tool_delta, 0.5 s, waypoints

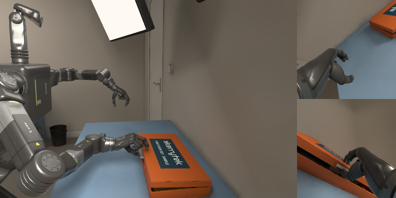R -24 405 847, 74 66 11, 65 -75 10, 28, tips 15 24 125, 24 67 125, 7 67 126, -10 40 66, -22 39 60. L -187 295 1309, 0 100 0, -99 0 -15, 57, tips 15 -11 124, 24 -83 126, 7 -83 125, -10 -40 66, -22 -39 60. Base. Camera 1267, 0 19 98, 100 0 0

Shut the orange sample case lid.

R500490508497500500495t500505499i500500500m500500500l500500500 L500500500500500500500i500500500m500500500r500500500l500500500 B500500500
